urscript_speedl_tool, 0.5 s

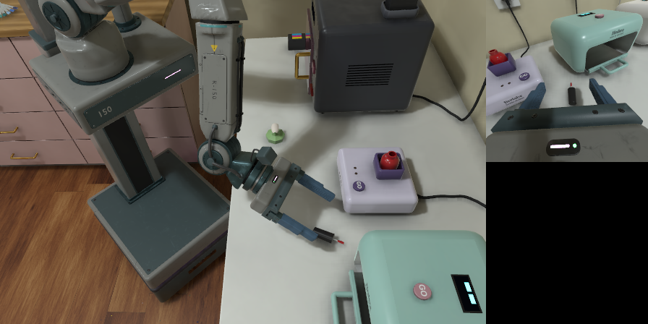R 92 596 377, 82 38 -43, -47 1 -88, 85. Camera 660, -7 75 66, 100 9 0

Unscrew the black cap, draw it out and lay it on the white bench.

speedl(in_tool([0.068, 0.000, -0.073, 0.00, 0.00, 0.00]), a=5)
rq_move(24)
